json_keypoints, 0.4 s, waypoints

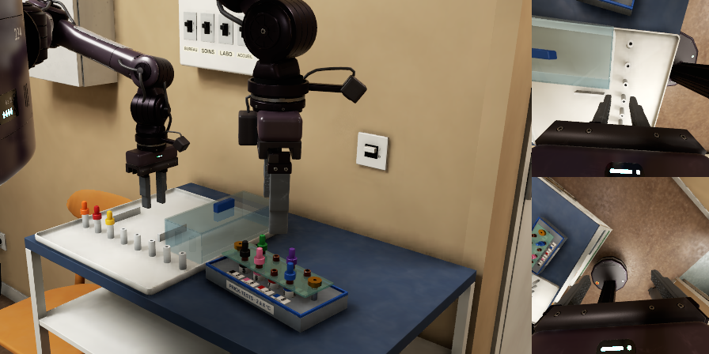R 504 -199 355, 0 0 -100, 0 -100 0, 110. L 278 404 136, 0 0 -100, -67 -75 0, 32. Base. Camera 452 -897 620, 6 95 -31, 100 -5 2
{"right": {"points": [504.7, -199.0, 475.0, 504.2, -134.0, 355.0, 504.2, -264.0, 355.0]}, "left": {"points": [278.1, 404.1, 256.0, 260.7, 384.1, 136.1, 295.5, 423.0, 135.9]}, "base": [0.0, 0.0, 0.000]}

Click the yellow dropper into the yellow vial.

{"right": {"points": [504.7, -199.0, 475.4, 504.4, -134.0, 355.4, 504.4, -264.0, 355.4]}, "left": {"points": [158.9, 490.3, 216.5, 141.3, 471.4, 96.5, 176.4, 510.0, 96.6]}, "base": [-0.1, 0.0, 0.000]}
